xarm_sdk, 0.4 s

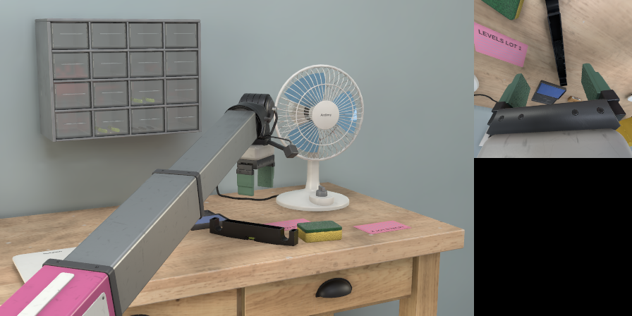R 1073 -20 1008, 0 0 -100, -99 16 0, 92. Camera -470 -500 1373, 93 32 -18, 32 -95 0
arm.set_servo_cartesian([1073.0, -19.7, 1008.3, 180.0, -0.1, -99.4])
arm.set_gripper_position(828)

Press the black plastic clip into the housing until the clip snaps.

arm.set_servo_cartesian([1072.7, -19.4, 1014.7, 179.9, -0.1, -99.4])
arm.set_gripper_position(850)
